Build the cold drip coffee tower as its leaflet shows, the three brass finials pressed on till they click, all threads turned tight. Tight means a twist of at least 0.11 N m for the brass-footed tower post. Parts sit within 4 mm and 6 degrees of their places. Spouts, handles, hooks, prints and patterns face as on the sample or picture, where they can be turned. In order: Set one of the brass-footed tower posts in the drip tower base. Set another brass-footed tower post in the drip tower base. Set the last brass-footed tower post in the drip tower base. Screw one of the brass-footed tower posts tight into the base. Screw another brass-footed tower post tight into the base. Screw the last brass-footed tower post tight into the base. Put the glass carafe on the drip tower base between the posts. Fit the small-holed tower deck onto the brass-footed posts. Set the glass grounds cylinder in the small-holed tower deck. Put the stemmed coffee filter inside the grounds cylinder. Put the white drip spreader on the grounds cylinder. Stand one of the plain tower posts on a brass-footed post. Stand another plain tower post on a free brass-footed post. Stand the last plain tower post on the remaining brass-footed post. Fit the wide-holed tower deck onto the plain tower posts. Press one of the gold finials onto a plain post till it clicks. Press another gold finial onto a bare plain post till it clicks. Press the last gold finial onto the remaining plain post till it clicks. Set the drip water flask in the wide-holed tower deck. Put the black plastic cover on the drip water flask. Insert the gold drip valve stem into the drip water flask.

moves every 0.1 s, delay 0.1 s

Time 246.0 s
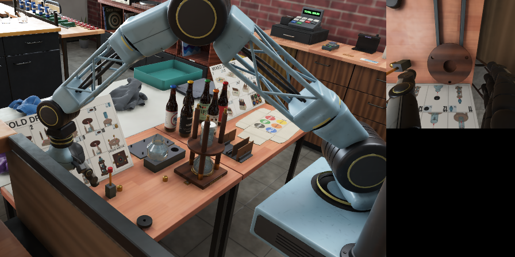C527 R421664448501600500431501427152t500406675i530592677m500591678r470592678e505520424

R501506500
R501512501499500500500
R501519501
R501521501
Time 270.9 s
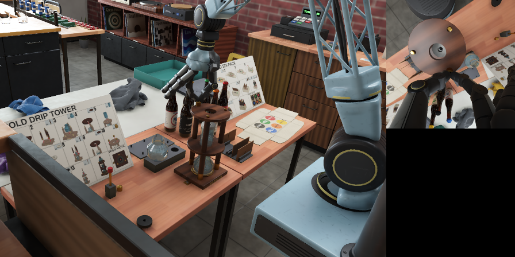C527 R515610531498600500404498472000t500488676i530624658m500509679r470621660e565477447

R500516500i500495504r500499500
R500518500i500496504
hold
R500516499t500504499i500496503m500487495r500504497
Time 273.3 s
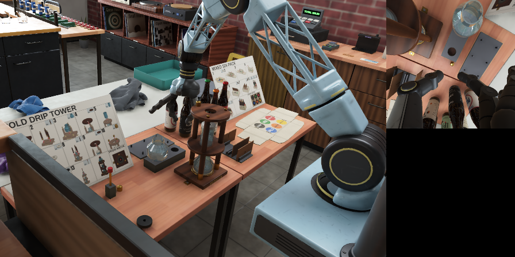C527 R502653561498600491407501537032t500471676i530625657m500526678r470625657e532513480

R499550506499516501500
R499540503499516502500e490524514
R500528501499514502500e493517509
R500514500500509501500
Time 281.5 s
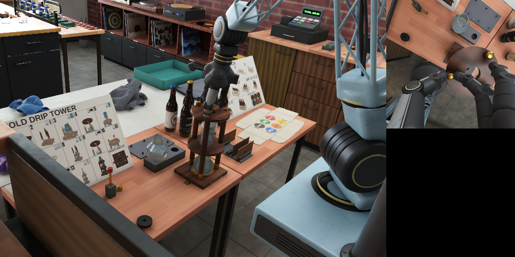C527 R524613507489599504523498597013t500481675i530595676m500517677r470595676e574471425

R500501500t500499500m500501500
R500500500
R500496500t500499500m500500499
R501492500t500499500m500501500
R501490501t500498500
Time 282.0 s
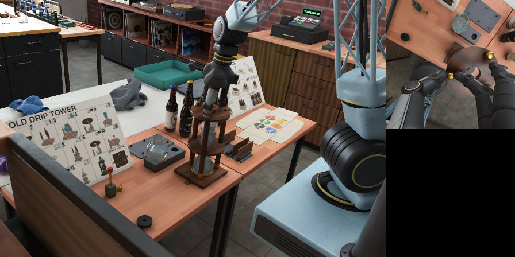C527 R524612507489599504523498597017t500479676i530595676m500519678r470595676e575471424

R501491502
R501495502i500504498m500501500r500504498
Ri500516491m500502500r500515492
Ri500522487r500520488
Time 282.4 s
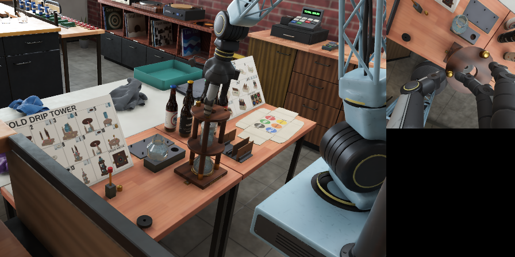C527 R524609507489599504523498597020t500477676i530600674m500520678r470600674e577470424

Ri500519488r500519488
Rt500501500i500516488m500499500r500517487
R500499500t500504500m500496500
R500498500
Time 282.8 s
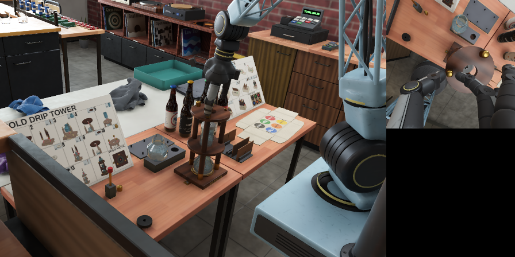C527 R524609508489599504523498597020t500477676i530621660m500521678r470621660e577470424

Rt500504500m500496500
Rt500504500m500496500
Rt500504500m500496500
Rt500504500m500496500
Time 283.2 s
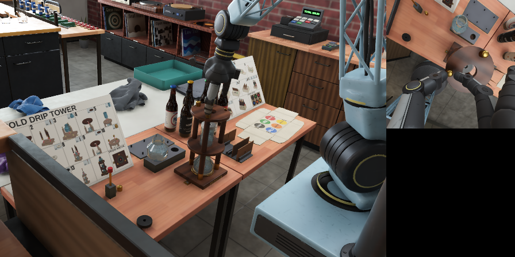C527 R524608508489599504523498597011t500482676i530624657m500516678r470625657e578470424

Rt500504500m500496500
R500501500t500504500m500496500
Rt500504500m500496500
R500502500t500504500m500496500
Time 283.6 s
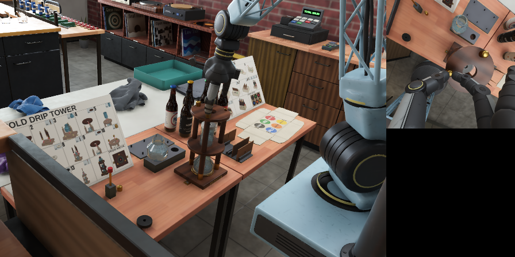C527 R524609507489599504523498597000t500487676i530624657m500511678r470625657e577470424

R500504500t500504500m500496500
R500507501t500503499i500499500m500495498r500499501
R500510500t500504498i500497502m500492496r500498503
R500513500t500505498i500495504m500490496r500497503e486504500
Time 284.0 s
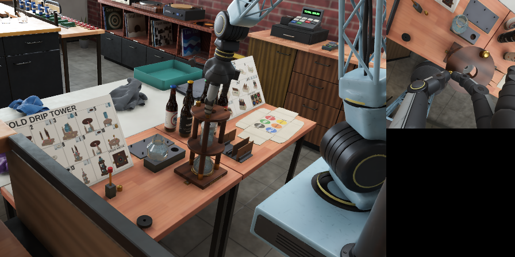C527 R524609508489599504523498597000t500489675i530623658m500510678r470624657e576470425

R500516499t500505498m500489495r500495505
R500517499i500496504m500487495r500493506
R500516499t500503500i500495504m500490497r500495504
Rt500502500i500497503m500491497r500499500
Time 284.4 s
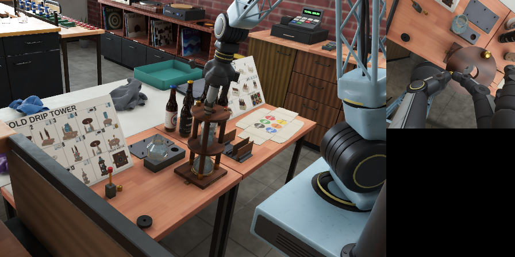C527 R524611508488599504523498597000t500490674i530619662m500512677r470618662e574471424

Ri500498501r500500499
Rr500499500
R500513500i500501499m500493499r500500501
R500505500t500501501m500497500
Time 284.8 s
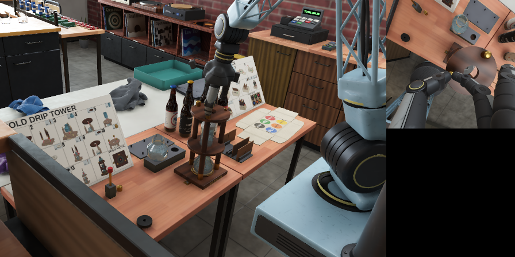C527 R524611508488599504523498597000t500490673i530612667m500512677r470617663e574471424

R500496500t500499500i500505496m500500501
R500488500m500501500r500501499
R500481500500501500500t500499500i500503498r500503497
R496478498499506499500t500494501i500505496m500505500r500505496
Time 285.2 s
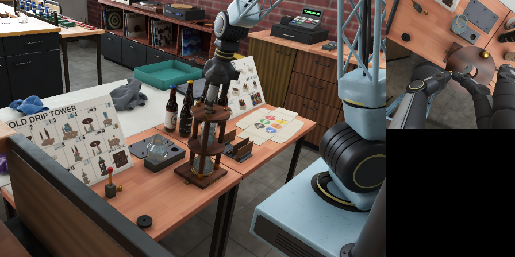C527 R524606508489599504523498597000t500489674i530614666m500512678r470617664e580470424

R490481497499512498500t500490502i500508493m500508501r500508493
R478488494499516498500t500488502i500507494m500509501r500508493
R469494492499518498500t500496501i500506495m500501500r500505496e470507487
R460499490498519498500t500496501i500504497m500502500r500503497e456512484
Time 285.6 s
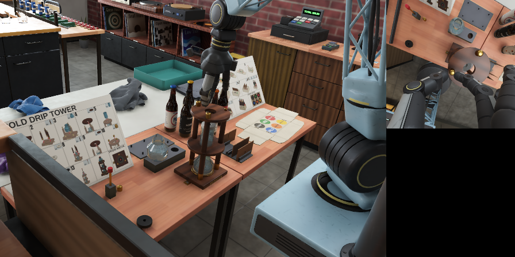C527 R519601506492600505540499592017t500480675i530622660m500520678r470622659e576470420

R454502488498518497500t500494501m500504500
R452508488498518498500t500492500m500507500
R453513488498518498500i500501499m500506500
R455519489497518499500t500496500
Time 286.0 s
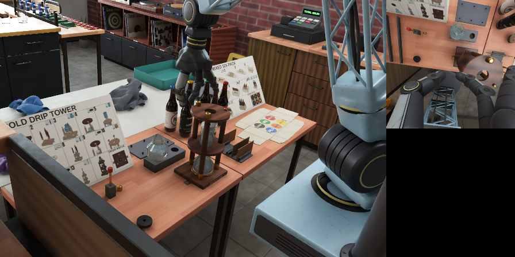C527 R498603500498600504565499576029t500473676i530623659m500525678r470624657e555478413

R456522489497518499500i500502498
R458526490498519499500
R459528490498519499500
R461530490498518500500
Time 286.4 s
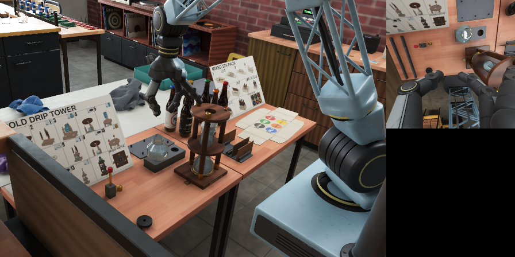C527 R480613495501600501583499555032t500471676i530623659m500527678r470625657e535490409

R463531491497518500500i500503497
R464532491497518500500e462532497
R464534491497518500500e464533497
R467536492497519501500e468532499
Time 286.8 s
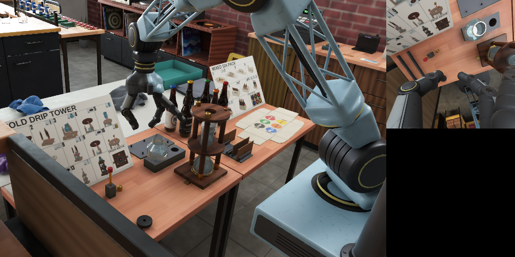C527 R465627490503600496595499532032t500471676i530622659m500527678r470625657e519503407

R470538493497519501500
R475541494497518501500
R479544495498517501500
R488547497498514501500
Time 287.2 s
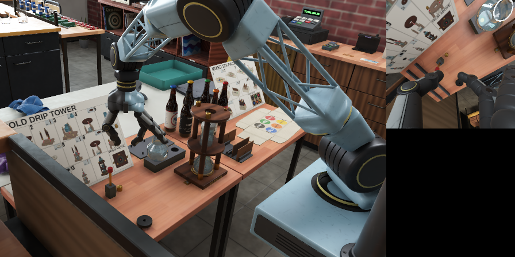C527 R455641487501600493600499509032t500471676i530622659m500527678r470625657e507517408

R495550500498511501500e480529508
R499550501499506501500
R501547501
R501537500
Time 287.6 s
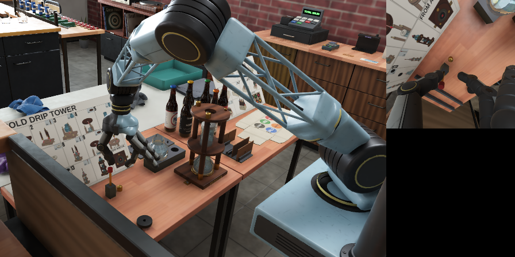C527 R453662487500600490600499495032t500471676i530622659m500527678r470625657e499528411

R501527500
R500514500
hold
hold
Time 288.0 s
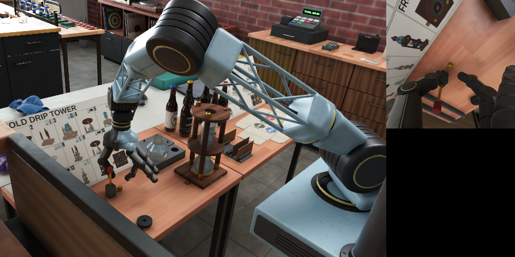C527 R453671487500600491600500495032t500471676i530622659m500527678r470625657e497532413

hold
R501506500
R501512500
R501519500e493513501
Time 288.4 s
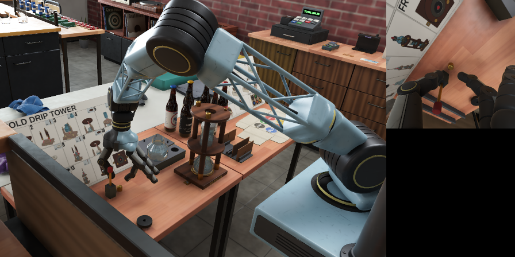C527 R453673487499600491600500496032t500471676i530622659m500527678r470625657e497533413

R500521500
R500520500
R500515501
R500509500
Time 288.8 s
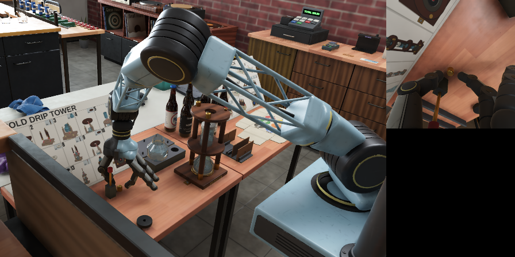C527 R453681487500600491600500496032t500471676i530622659m500527678r470625657e494538414

hold
hold
Rt500502500i500502498m500498500
Rt500505500m500495500
Rm500495500
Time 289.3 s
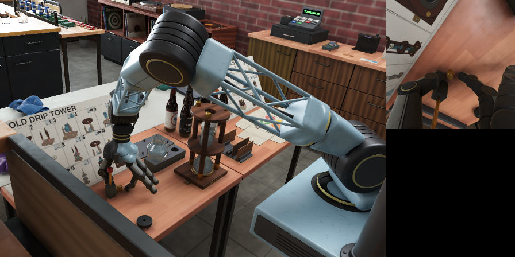C527 R453682487500600491600500496031t500472676i530622660m500526678r470625657e494539415

Rt500505500i500503497m500495500
Rt500505500m500495500
Rt500505500m500495500
Rt500505500m500495500
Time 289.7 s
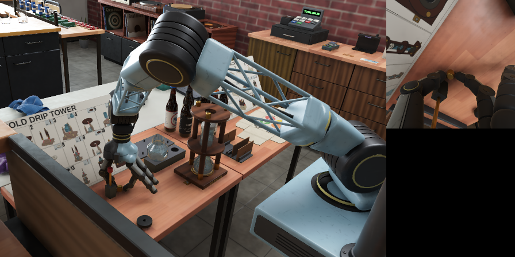C527 R453682487499600491600500496018t500478676i530621660m500519678r470625657e494539415

Rt500501499m500498499
Rt500507497i500502498m500488495r500497503
Rt500514494i500498501m500477490r500493506
Rt500518492i500495504m500471486r500493506
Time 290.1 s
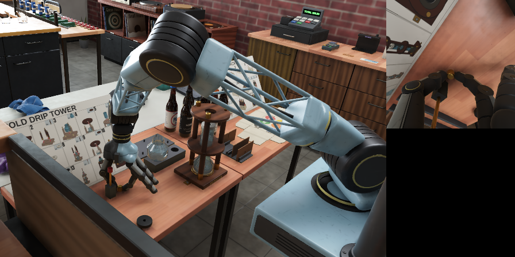C527 R453682487500600491600500496015t500480676i530620661m500518678r470624658e494539415

R500496500i500494505m500473487r500492506
R500492500t500518492i500495504m500473487r500492506
R501485500t500518493i500496503r500492506
R501483500r500492505
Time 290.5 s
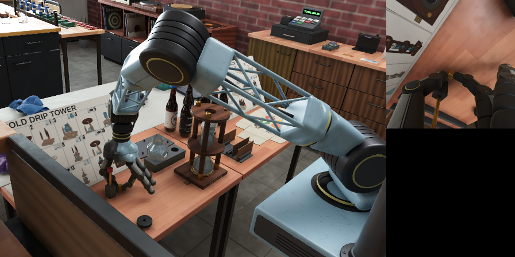C527 R453680487499600491600500496013t500481675i530612668m500517677r470614666e495537414

R500487500i500498501r500492505
R500495500i500498501r500492505
Rr500492505
Ri500496502
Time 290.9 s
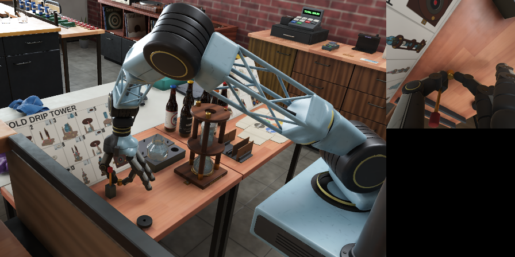C527 R453676487499600491600500496013t500481675i530608670m500517678r470604672e496535414

R500498500500499500500
R500490500500497500500i500495503
R500480500500494500500i500495503
R500466500500492500500e510482493
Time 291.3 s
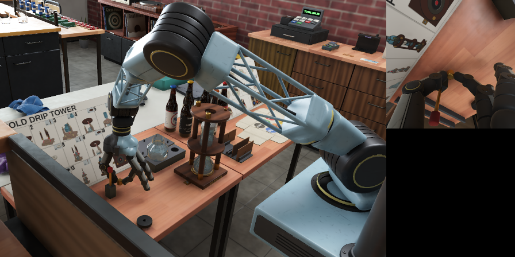C527 R453673487500600491600500498013t500481675i530603673m500517678r470600675e497532413

R501455500500490499500e513477491
R501447501500489500500e518471492
R504444502500489500500
R508444503500490500500
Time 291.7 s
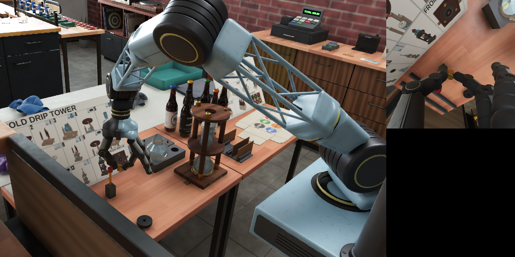C527 R454652487501600491599500515013t500481675i530600675m500517678r470599675e504521410

R511444505500490499500
R517447507500489499500e524471499
R522449510500489499500e525471500
R529453512500489500500e527471503
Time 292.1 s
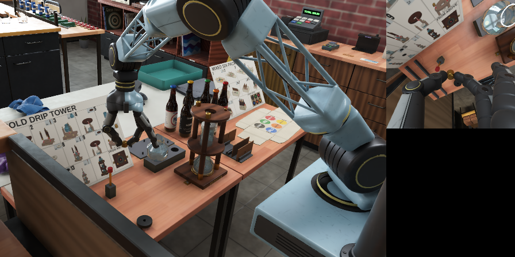C527 R460630490503600492596500530013t500481675i530600675m500517678r470599675e515507410

R534457515499490500500
R539463517499490499500
R543468518500489499500
R546474519500489499500
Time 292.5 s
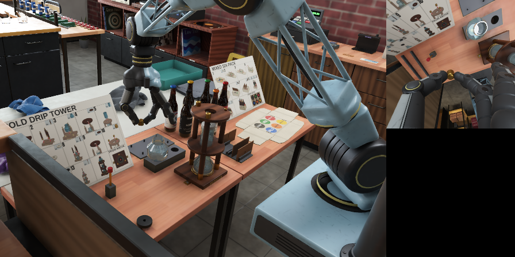C527 R475614497504600492590500544013t500481675i530600675m500517678r470599675e528495413

R549478521500490499500
R550481522500490499500e526480510
R550482521500489499500e526482509
R551484520500489499500e527483510
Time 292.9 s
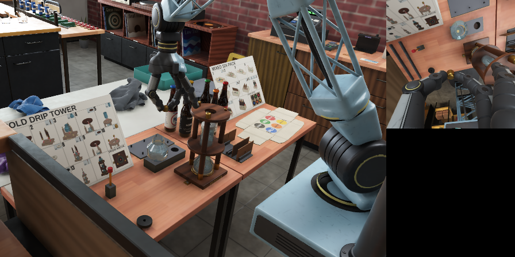C527 R495605506505600492582500557013t500481675i530600675m500517678r470599675e539486418

R551486521500490499500e528484512
R552488522500490499500e526486512
R552491522500489499500e524488512
R552495522500489499500e522490513
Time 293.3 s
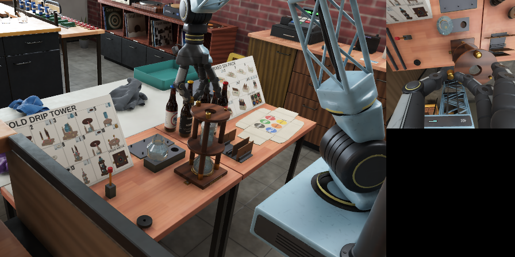C527 R514601514506600493574500567013t500481675i530600675m500517678r470599675e551480424

R552498522500490500500e520491514
R549503521501490500500
R543507518501490499500
R531511513500489499500
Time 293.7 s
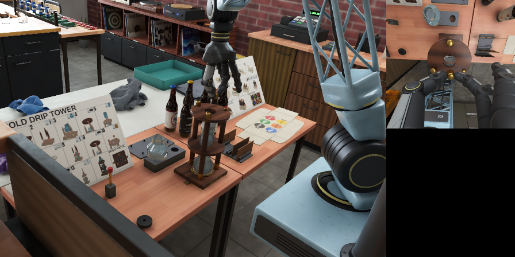C527 R534601524506600494563500578013t500481675i530600675m500517678r470599675e558477430

R519512508500490499500
R509509504501494499500
hold
hold
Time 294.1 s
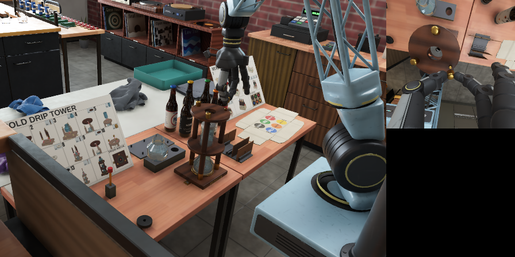C527 R541605527508600495554500584013t500481675i530600675m500517678r470599675e558477433

R499499500500500500500
R499500500
R499505500
R500510500
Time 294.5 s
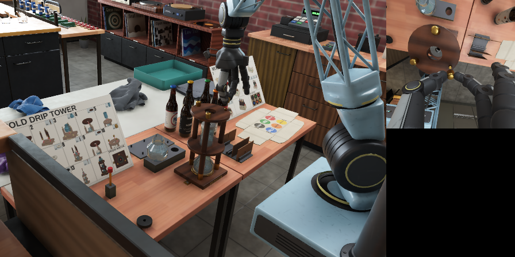C527 R541605527508600495554500584013t500481675i530600675m500517678r470599675e558478433

R500512500
R500512499
R500510499
R499508500
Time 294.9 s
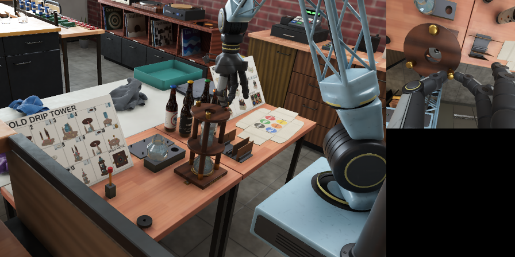C527 R541611527508600495554500584013t500481675i530600675m500517678r470599675e555479434

R500506500
R500505500
hold
R500501500
